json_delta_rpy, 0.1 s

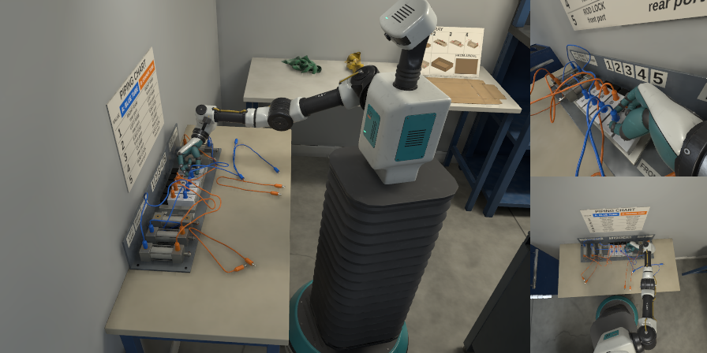R 618 -297 924, -11 74 -67, 99 16 2, 10, tips 15 29 124, 15 65 125, 7 43 73, -10 40 65, -21 38 58. Base. Camera 607 956 1864, -17 -77 -61, -98 20 2

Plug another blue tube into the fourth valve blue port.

{"arm": {"position": {"x": -1.3, "y": -7.4, "z": 14.3}, "grip": 0.12}}
